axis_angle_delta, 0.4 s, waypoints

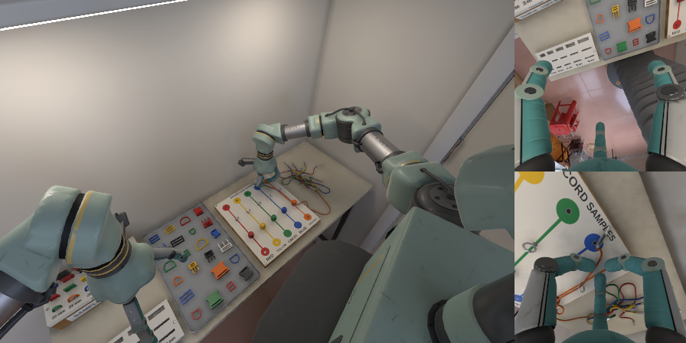R 534 -367 799, 0 0 -100, 19 -98 0, 16, tips 0 -16 132, 14 8 133, -14 8 132. L 405 171 1070, 0 0 -100, 0 -100 0, 142, tips 0 82 147, 71 -41 147, -71 -41 147. Base. Camera 159 149 1537, 43 -54 -73, -78 -62 -1

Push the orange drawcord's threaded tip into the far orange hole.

right position: 1.1 1.0 -1.7; rotation: -0.01 -0.01 1.00 20.3; gripper: 1.6; thumb: 0.0 0.0 0.0; index: 0.0 0.1 0.0; middle: 0.0 0.0 0.0
left position: 0.0 0.0 0.0
base: 0.0 0.0 0.0
